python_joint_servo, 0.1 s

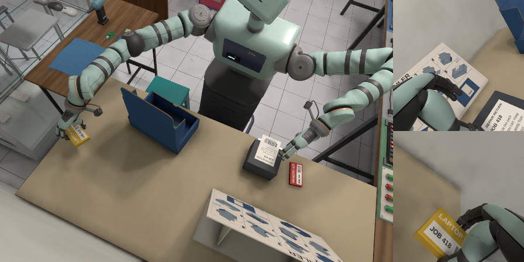R joints 87 54 -47 46 79 -82 54, 749 -396 84, 0 0 -100, 93 -36 0, 53, tips 12 4 105, 18 69 106, 3 70 105. L joints 51 128 -35 132 114 -24 31, 464 301 169, 21 -22 -95, -93 25 -26, 53, tips 13 -7 104, 18 -72 106, 3 -72 105. Torso joints 156. Base. Camera 928 129 905, -45 -15 -88, -47 88 9
right.servo_j([1.520, 0.939, -0.815, 0.810, 1.371, -1.423, 0.949])
right.gripper.move(0.053)
right.move_thumb(0.012, 0.004, 0.105)
right.move_index(0.018, 0.069, 0.106)
right.move_middle(0.003, 0.070, 0.105)
left.servo_j([0.882, 2.238, -0.609, 2.303, 1.990, -0.423, 0.547])
left.gripper.move(0.053)
left.move_thumb(0.013, -0.007, 0.104)
left.move_index(0.018, -0.072, 0.106)
left.move_middle(0.003, -0.072, 0.105)
torso.move(0.156)
base.move(0.000, 0.000, 0.000)

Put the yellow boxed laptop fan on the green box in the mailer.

right.servo_j([1.520, 0.964, -0.858, 0.848, 1.400, -1.416, 0.975])
right.gripper.move(0.039)
right.move_thumb(0.013, 0.015, 0.105)
right.move_index(0.018, 0.061, 0.105)
right.move_middle(0.003, 0.067, 0.104)
left.servo_j([0.880, 2.238, -0.610, 2.305, 1.987, -0.420, 0.548])
left.gripper.move(0.052)
left.move_thumb(0.012, -0.007, 0.104)
left.move_index(0.018, -0.073, 0.105)
